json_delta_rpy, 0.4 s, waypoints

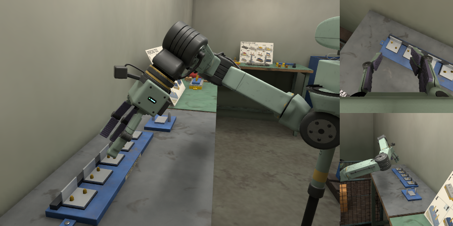R 779 200 139, 57 17 -80, 30 -95 1, 70. Camera 660 678 364, 1 -95 -32, -100 -2 3

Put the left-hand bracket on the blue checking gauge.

{"arm": {"position": {"x": -14.9, "y": -4.5, "z": 1.9}, "rotation": {"roll": 0.0, "pitch": 0.5, "yaw": 2.5}}}
